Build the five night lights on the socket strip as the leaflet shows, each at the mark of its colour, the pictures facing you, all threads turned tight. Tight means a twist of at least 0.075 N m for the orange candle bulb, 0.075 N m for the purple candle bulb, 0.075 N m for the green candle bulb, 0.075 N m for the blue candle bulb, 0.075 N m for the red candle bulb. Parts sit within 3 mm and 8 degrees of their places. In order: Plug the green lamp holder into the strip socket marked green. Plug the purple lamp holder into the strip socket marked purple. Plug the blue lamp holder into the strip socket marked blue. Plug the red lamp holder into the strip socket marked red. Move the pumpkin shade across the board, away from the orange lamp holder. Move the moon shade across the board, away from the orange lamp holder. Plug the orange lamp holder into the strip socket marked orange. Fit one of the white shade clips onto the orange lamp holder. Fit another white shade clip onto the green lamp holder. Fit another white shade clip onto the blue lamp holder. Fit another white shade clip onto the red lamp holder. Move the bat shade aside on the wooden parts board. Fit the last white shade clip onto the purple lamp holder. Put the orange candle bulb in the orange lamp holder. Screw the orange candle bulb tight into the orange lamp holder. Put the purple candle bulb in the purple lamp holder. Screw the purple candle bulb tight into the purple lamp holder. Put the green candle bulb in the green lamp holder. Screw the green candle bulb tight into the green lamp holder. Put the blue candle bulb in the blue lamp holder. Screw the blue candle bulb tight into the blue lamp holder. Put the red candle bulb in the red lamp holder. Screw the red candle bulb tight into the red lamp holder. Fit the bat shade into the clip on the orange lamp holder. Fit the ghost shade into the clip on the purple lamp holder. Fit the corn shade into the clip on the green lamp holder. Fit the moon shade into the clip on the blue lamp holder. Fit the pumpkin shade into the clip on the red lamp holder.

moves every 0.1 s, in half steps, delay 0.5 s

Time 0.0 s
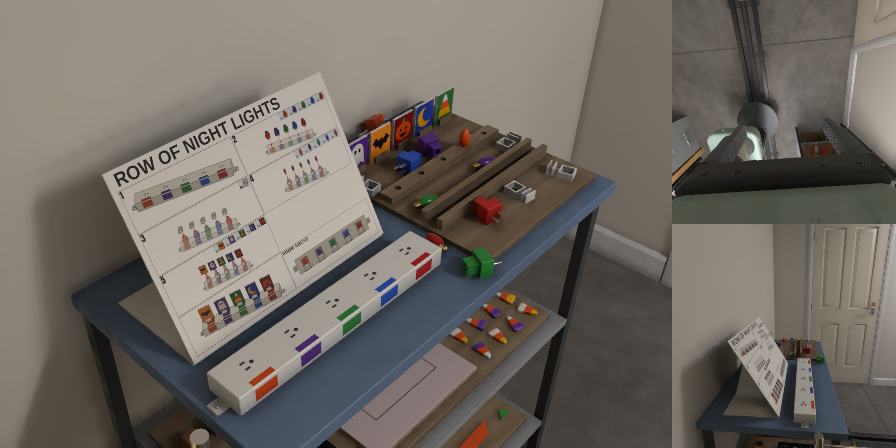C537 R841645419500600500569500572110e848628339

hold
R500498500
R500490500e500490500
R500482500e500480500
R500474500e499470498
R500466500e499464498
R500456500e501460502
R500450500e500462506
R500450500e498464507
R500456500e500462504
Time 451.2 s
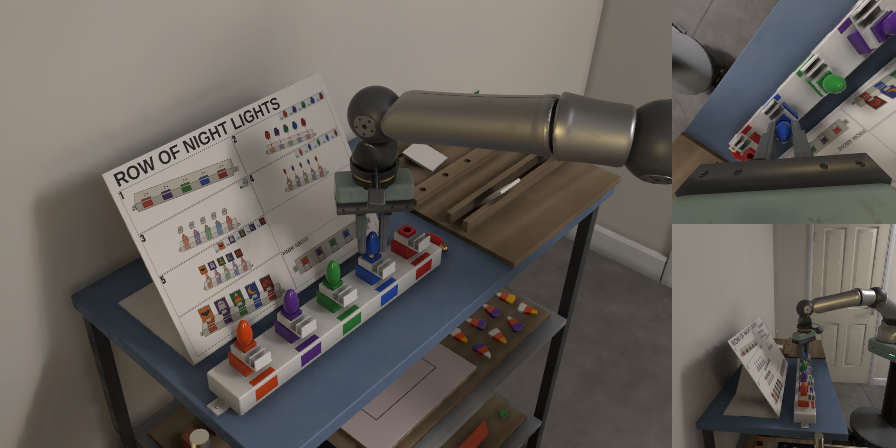C537 R514687481500600500400500492020e597619447

R500500500502612499500
R500500500500614500500
R501500502500614500500e497512493
R501500502502612499500
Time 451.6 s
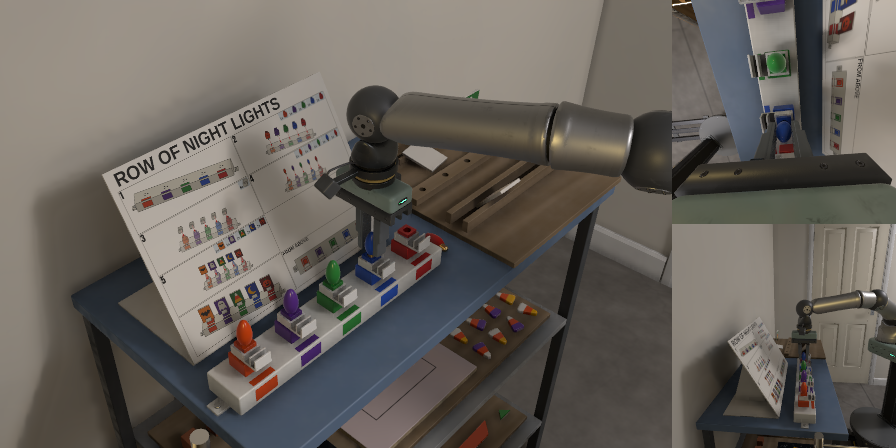C537 R513687481501600500437501578020e596621446

R500500500502612499500
R501500502500614500500e498512494
R501500502500614500500
R501500502500614500500
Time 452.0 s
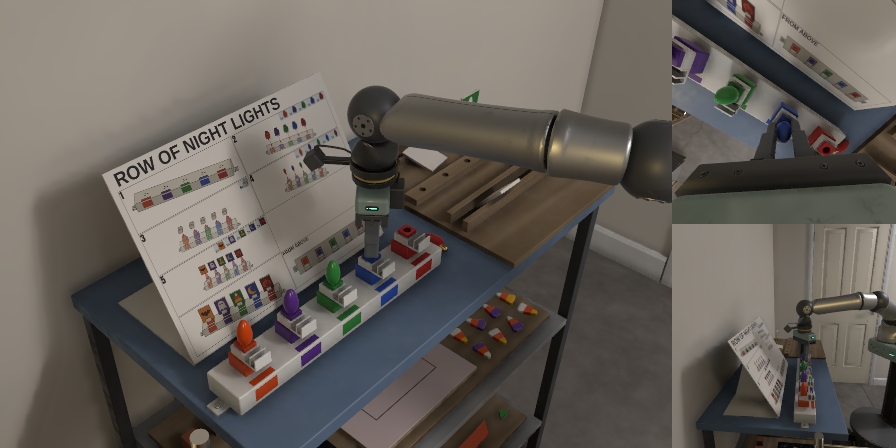C537 R513687481500600500519500598020e596623444

R500500500500614500500e497514493
R500500500499612498500
R500500500499612498500
R502500499500608500500
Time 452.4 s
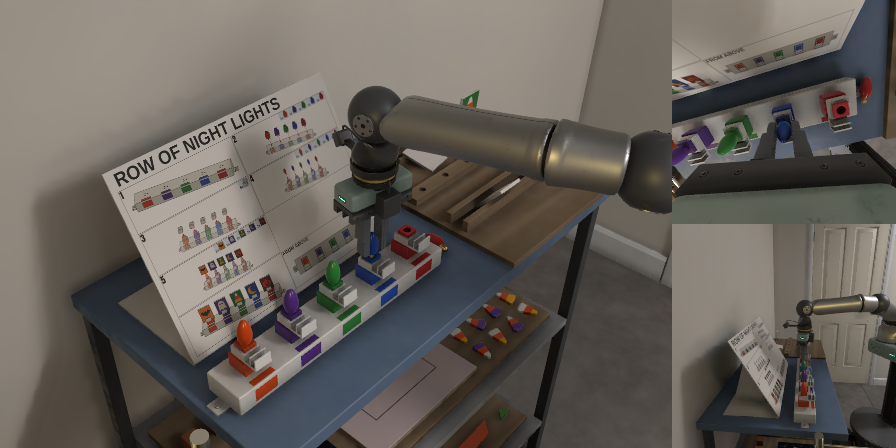C537 R513687481500600500581500559020e595626442

R502500499500598500500e498510494
R502500499500576500500
R502500499499550498510
R500500500499524498500
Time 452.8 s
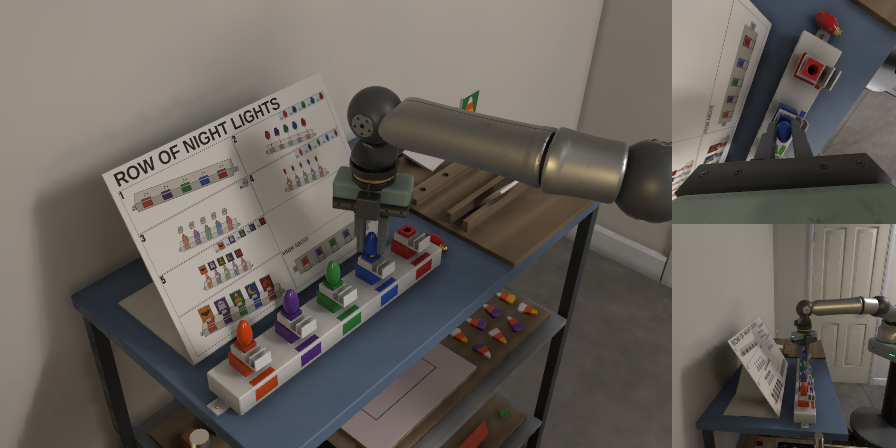C537 R513687481500600500594500466020e594629441

hold
R500502500
R500502500500500500500
hold
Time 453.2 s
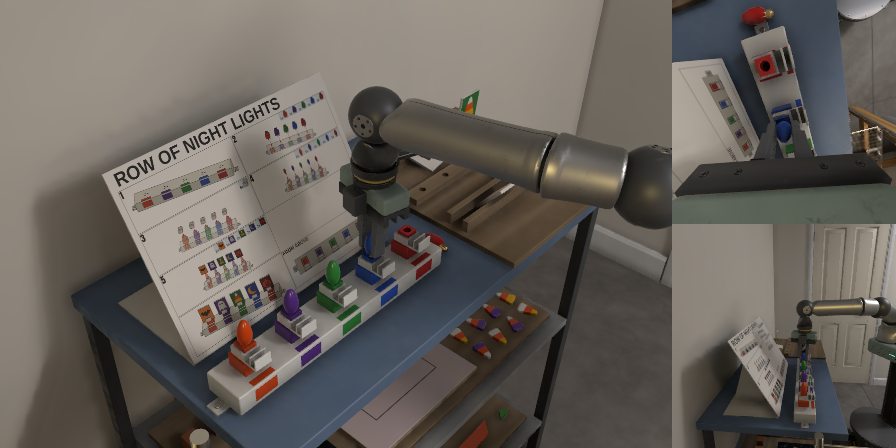C537 R513687481499600500553500415020e594630440

hold
R502500499500482500500
R502498499500460500500
R500498500500434500500e500498500
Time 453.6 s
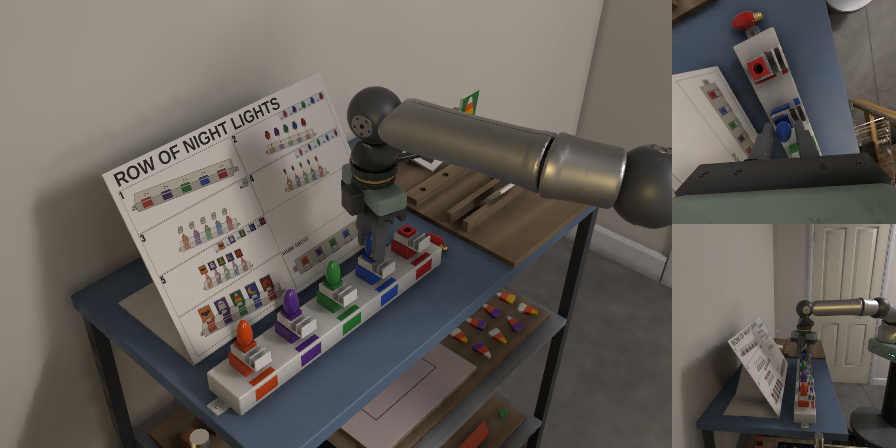C537 R513687481500600500548500412030e594630441

R500500500500410500500
R500500500500396500500
R500498500500390500500e501492504
R500498500500388500500
R500502500500386500500
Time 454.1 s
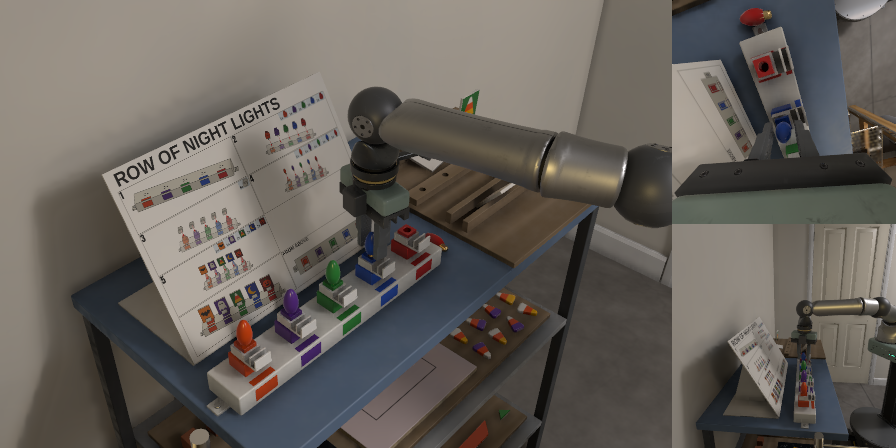C537 R514687481500600500556500417030e594630441

R501500502500386500500e502490506
R501500502500388500500
R500500500500388500500e501492504
R500500500500388500500
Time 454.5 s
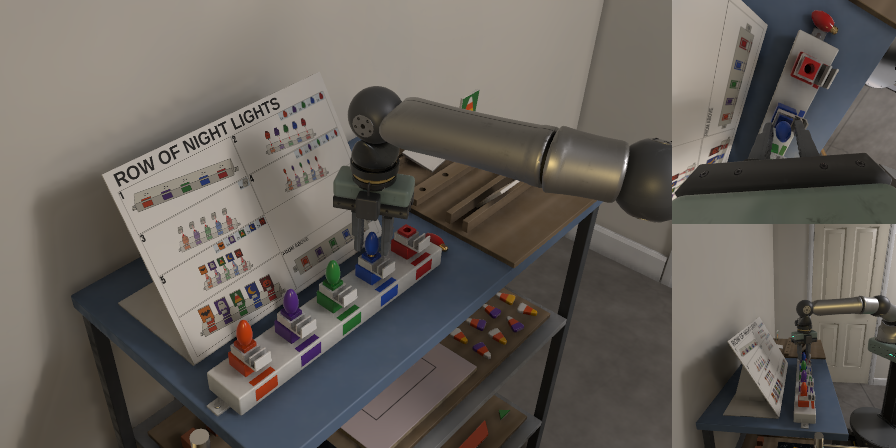C537 R514687481500600500596500473030e595628441

R499500498500386500500
R499498498500386500500e502492506
R500498500500388500500
R500502500502388499500
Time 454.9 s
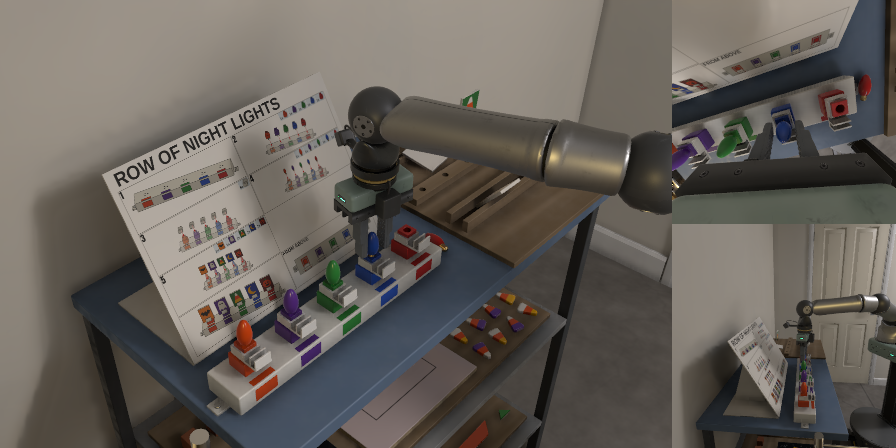C537 R514687481500600500576500565030e595626442

R501500502500388500500
R500500500500386500500e502492506
R500500500500386500500
R499500498500388500500
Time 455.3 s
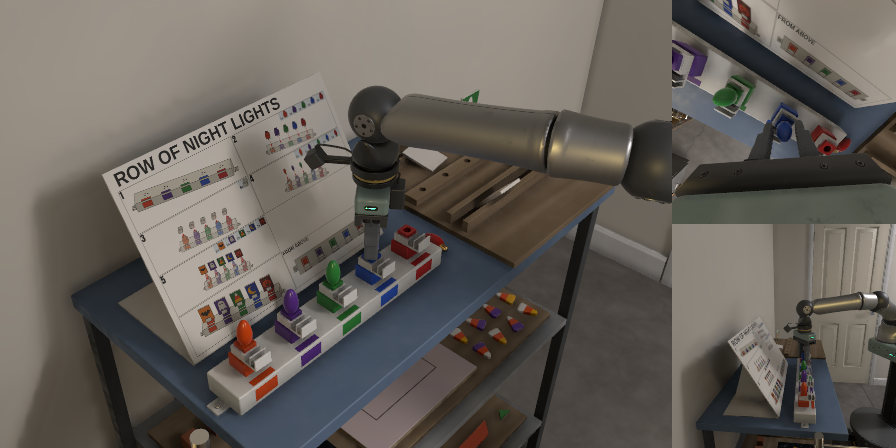C537 R513687481500600500500500600030e596623444

R500498500500388500500e503490507
R500500500500388500500
R500502500500392500500
R501500502500402500500
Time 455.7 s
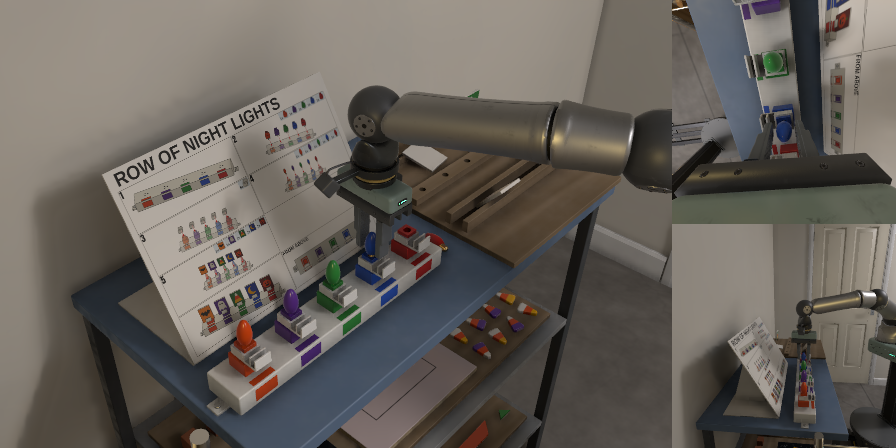C537 R514687482500600500431500573030e596621446

R500498500500424500500e503494503
R500498500500450500486
R499502498500476500500
R500500500
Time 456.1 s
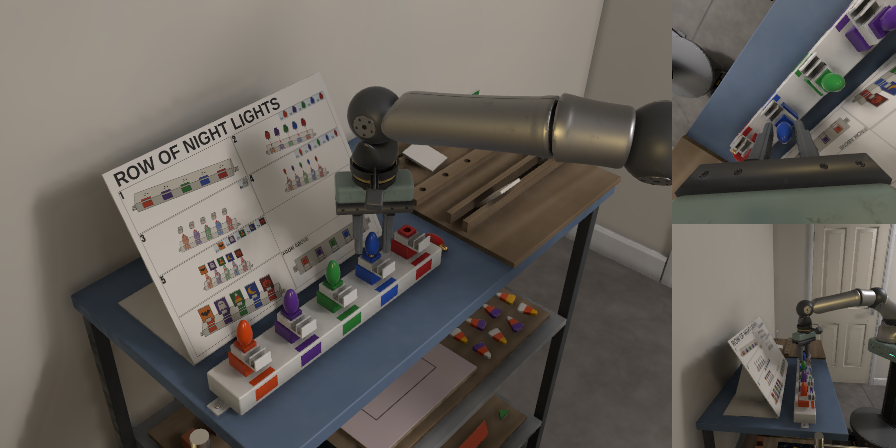C537 R513687481500600500401500484030e597619448

hold
R500500500500500500495
hold
hold
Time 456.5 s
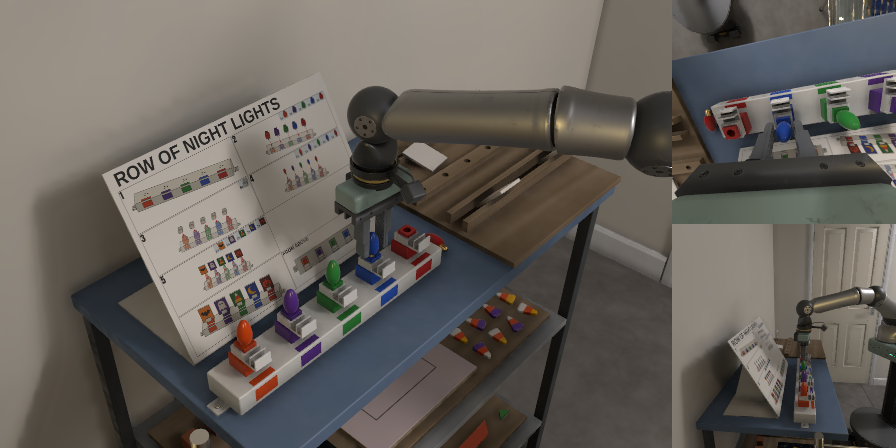C537 R513687481500600500427500432020e597617449

R500502500500518500500
R500502500500540500500
R501502502500566500500
R501502502500590500500
R501502502500604500500e497514486
R500502500500610500500
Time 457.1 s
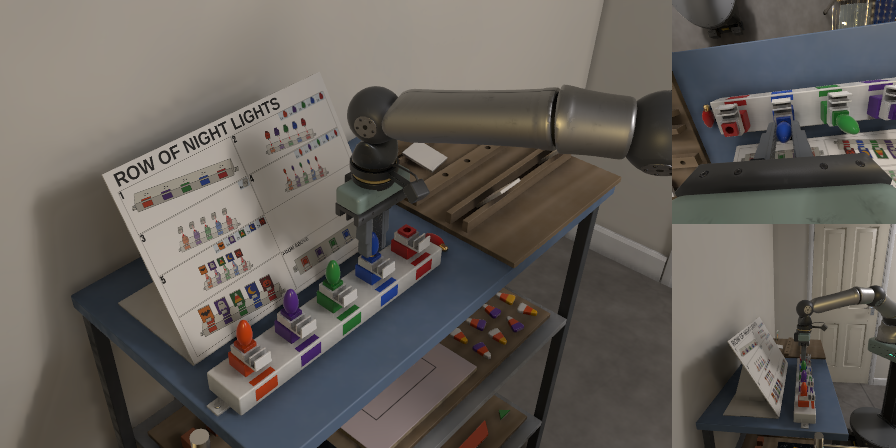C537 R513687481500600500429500430020e597617449

R500502500500612500500
R500502500500612500500e496514489
R500502500500614500500
R500502500502614499500
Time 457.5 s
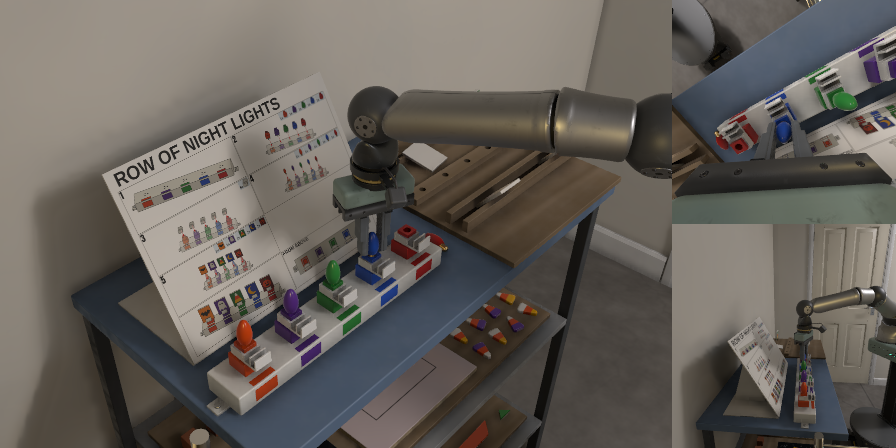C537 R513687481500600500404500471020e597618449

R500502500500612500500e496514489
R501502502500612500500
R501502502499614498500
R500502500499614498500e496516495
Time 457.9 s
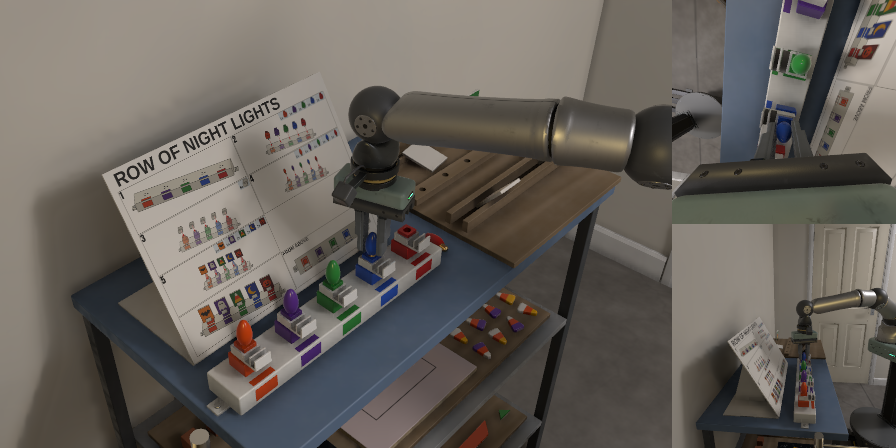C537 R513687481500600499415500553020e596621446

R500502500500612500500
R500502500502612499500
R500502500500614500500e497512493
R500502500500614500500
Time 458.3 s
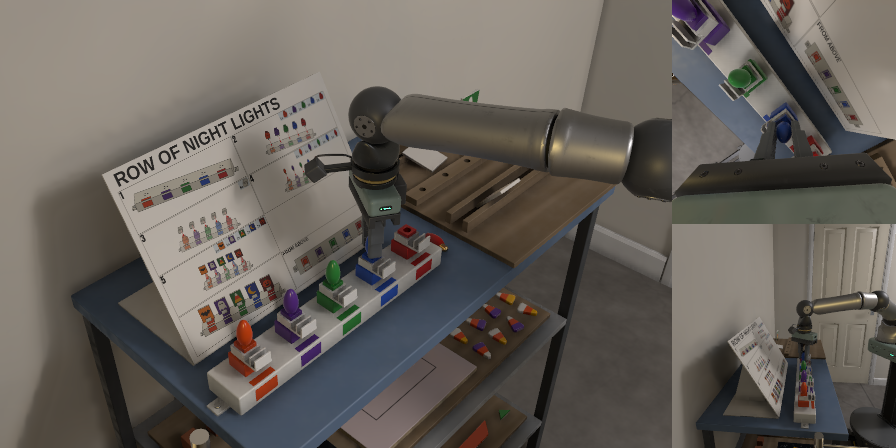C537 R513687481499600500475500597020e596623444

R500502500500612500500
R500502500500612500500e497514493
R500502500500614500500
R500502500499612498500
